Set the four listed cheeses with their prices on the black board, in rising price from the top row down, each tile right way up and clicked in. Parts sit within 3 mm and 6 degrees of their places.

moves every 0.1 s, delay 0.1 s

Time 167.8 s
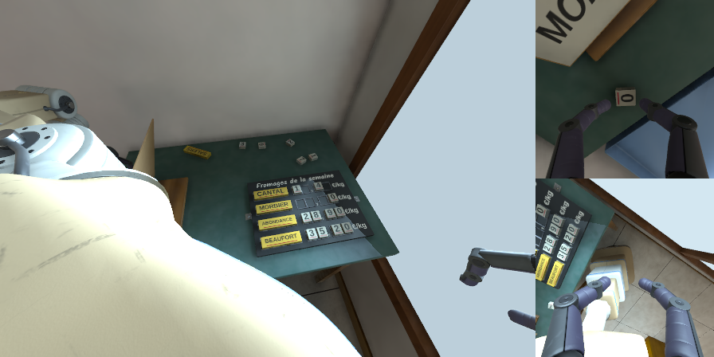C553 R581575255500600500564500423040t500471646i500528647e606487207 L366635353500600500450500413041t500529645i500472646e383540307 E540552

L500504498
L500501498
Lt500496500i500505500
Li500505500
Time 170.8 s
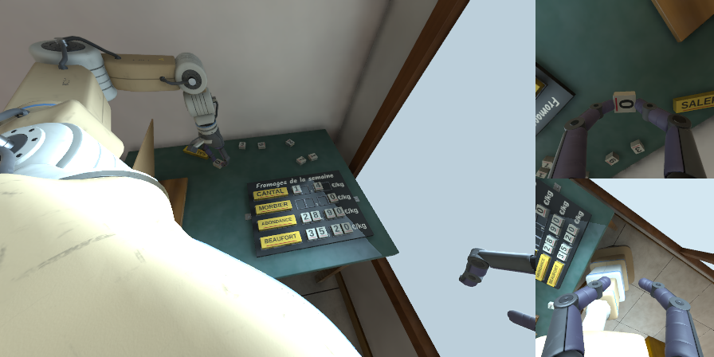C553 R581575254500600500564500423040t500471646i500528647e605487207 L460623359499600501419499559025t500521645i500480646e415536342 E540552

L522503471498513499500
L514502480498509500500e513497506
L508500489499505500500e510496504
L503499494500502500500e505497502
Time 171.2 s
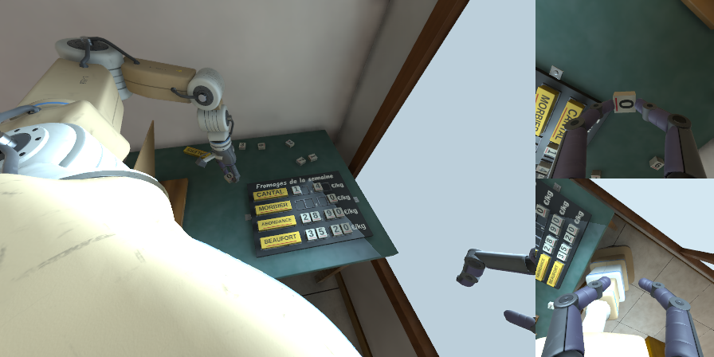C553 R580575255500600500564500423040t500471646i500528647e605488207 L469625349500600500431500573025t500521645i500480646e421536345 E540552

hold
hold
hold
B500500499
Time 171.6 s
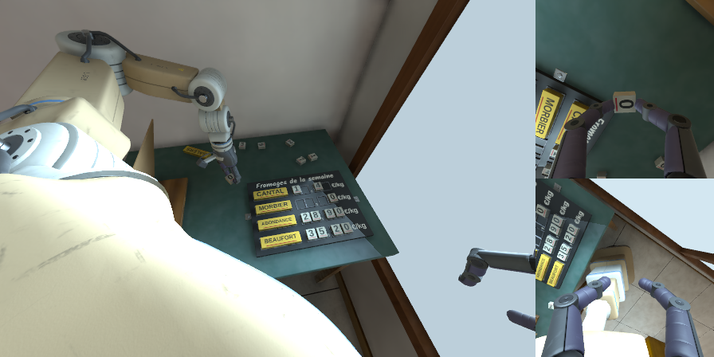C553 R580575255500600500564500423040t500471646i500528647e605487207 L469625348500600500432500573025t500521645i500480646e421535345 E540552

B502500491
B506499476
B509499460
B512498447
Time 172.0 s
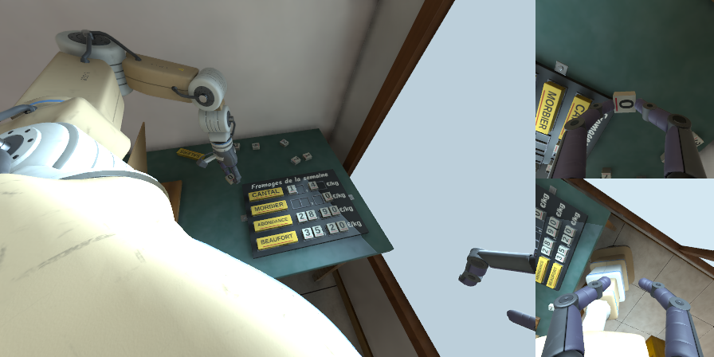C553 R581575255500600500564500423040t500471646i500528647e606487208 L470625348500600500432500573025t500521645i500480646e420535343 E540552

B514498438
B515498433
B514498435
B513497440
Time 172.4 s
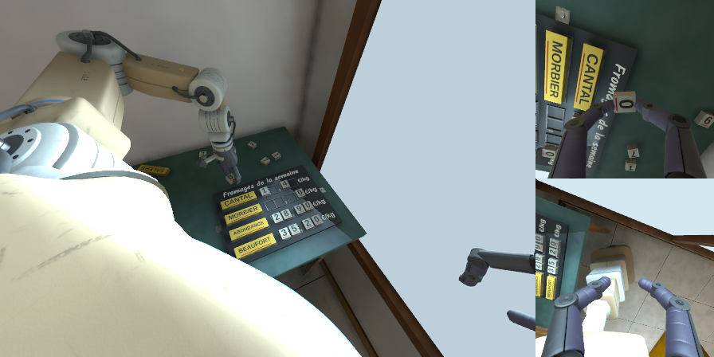C553 R581575254500600500564500423040t500471646i500528647e605487209 L469625348500600500432500573025t500521645i500480646e418535342 E540552

B512498449
B508499464
B504499481
L499498498500500499500
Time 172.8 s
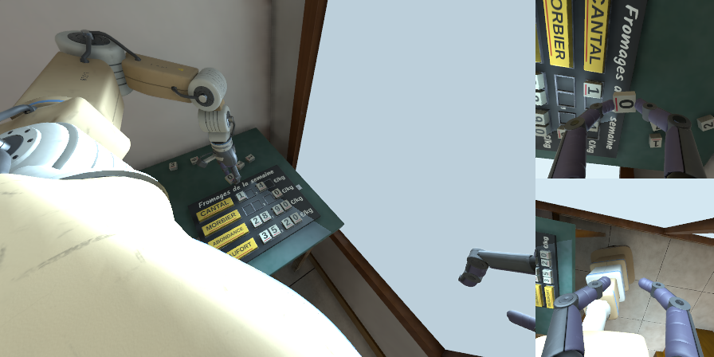C553 R580575254500600500564500423040t500471646i500528647e605487206 L469625348499600500432500573025t500521645i500480646e420535344 E540552

hold
hold
hold
hold
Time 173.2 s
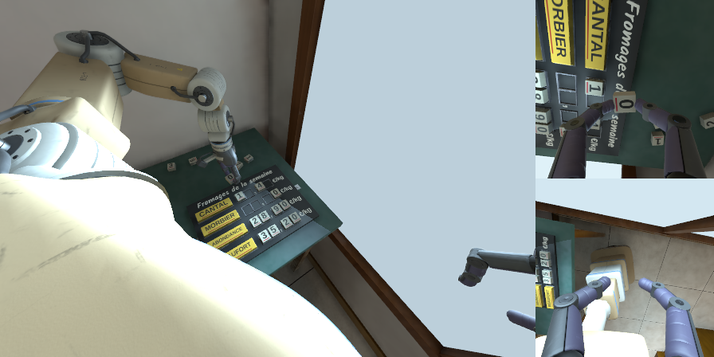C553 R580575255500600500564500423040t500471646i500528647e605487207 L469625348500600500432501573025t500521645i500480646e421535345 E540552

hold
hold
hold
L510498499500502500500
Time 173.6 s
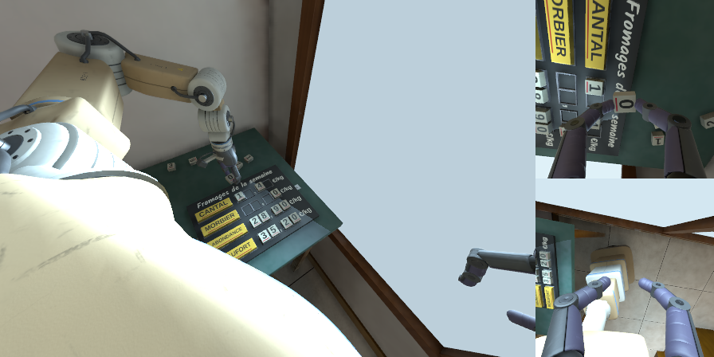C553 R580575255500600500564500423040t500471646i500528647e605487207 L469625348500600500432501573025t500521645i500480646e421535345 E540552

L522499500500504500500
L534500502500505500500
L543500503500507500500
L546502502500508500500
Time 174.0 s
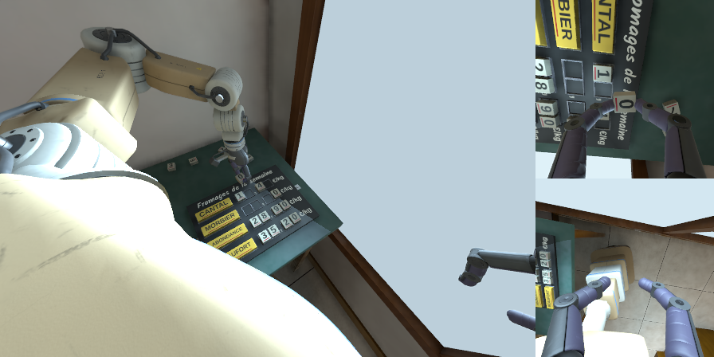C553 R581575255500600500564500423040t500471646i500528647e605487207 L481625349500600499437501578025t500521645i500480646e430534348 E540552

L545504502501508500500
L537507501501507499500
L527508500500505499500
L516507500500503499500
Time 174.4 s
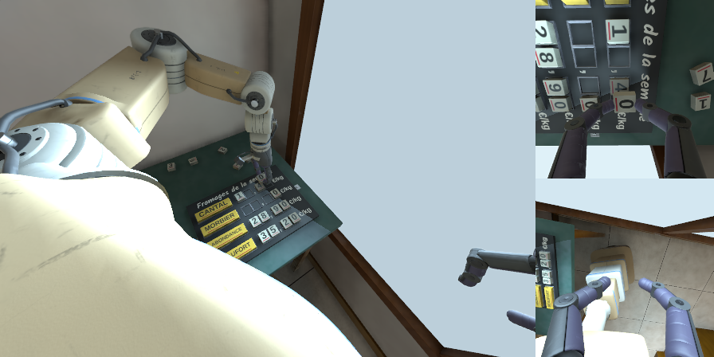C553 R580575254500600500564500423040t500471646i500528647e605487207 L498628350500600499446501584025t500521645i500480646e448535350 E540552

L508504500501502500500
hold
L500499499
hold
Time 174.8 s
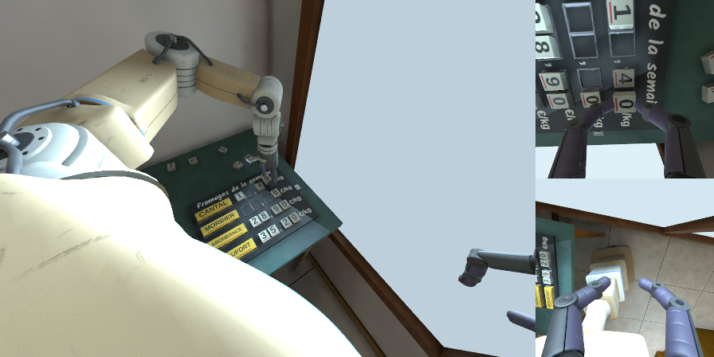C553 R580575254500600500564500423040t500471646i500528647e605487207 L501630350500600500448500586025t500521645i500480646e454537350 E540552

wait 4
L499498499
hold
hold
hold
L500504499500498500500
L501508499500497500500
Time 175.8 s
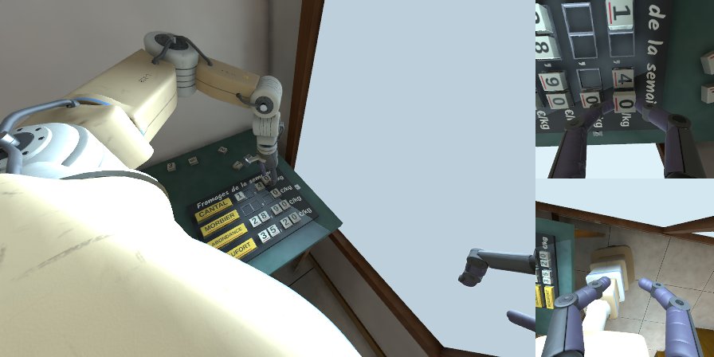C553 R580575254500600500564500423040t500471646i500528647e605487207 L501631351500600500448500585025t500521645i500480646e454537350 E540552

L501508499
L500507499
L500506499
L500505499
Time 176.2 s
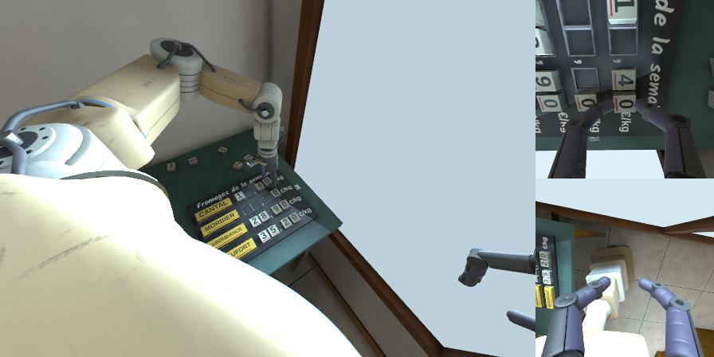C553 R580575254500600500564500423040t500471646i500528647e605487207 L502635351500600499446500584025t500521645i500480646e455540350 E540552

L499506499
L499507499
L499507499
hold
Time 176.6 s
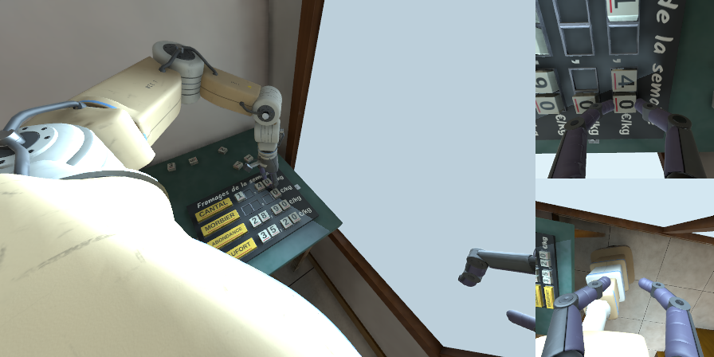C553 R580575255500600500564500423040t500471646i500528647e605487208 L502636351500600500446500584025t500521645i500480645e455541351 E540552

hold
L499503499t500483494i500526490e504500500
L499500499t500500501i500501500e503498500
L499498499t500502500i500498500e502499500
